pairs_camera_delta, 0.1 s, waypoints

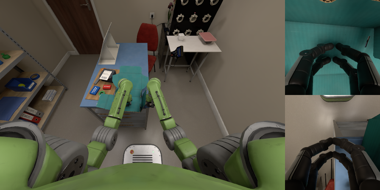R 70 76 790, 0 54 84, -100 0 0, 0, tips 19 -4 145, 18 5 146, -18 5 146, -18 -5 146. L -142 73 807, -14 53 84, -99 -8 -11, 3, tips 18 14 147, 18 -5 144, -18 -11 144, -18 8 146. Base. Head 0 57. Camera 1574, 0 -54 -84

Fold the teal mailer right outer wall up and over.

R: position x=+0 y=+4 z=+5 rotation rx=+0.2 ry=-0.2 rz=+0.1 thumb thumb_x=+0 thumb_y=-1 thumb_z=-1 index index_x=+0 index_y=-3 index_z=-1 middle middle_x=+0 middle_y=-4 middle_z=-2 ring ring_x=+0 ring_y=+4 ring_z=-2 | L: position x=-1 y=+3 z=+3 rotation rx=-0.3 ry=-0.1 rz=+0.0 grip=-3 thumb thumb_x=+0 thumb_y=-3 thumb_z=+0 index index_x=+0 index_y=-1 index_z=+2 middle middle_x=+0 middle_y=-9 middle_z=+3 ring ring_x=+0 ring_y=+1 ring_z=+1 | base forward=+0 left=+0 turn_left=+0.0 | head pan=-0.5 tilt=+0.0
